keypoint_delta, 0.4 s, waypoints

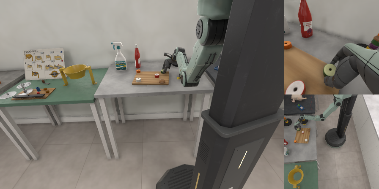R 157 582 1298, -41 91 1, 2 0 100, 27, tips 20 23 149, 20 87 150, 8 52 88, -13 48 78. Base. Camera 620, -4 54 84, 100 7 0

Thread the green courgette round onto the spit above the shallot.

R510460500500500518500500482t501524495i502477495m500500493r500500495 B500500500
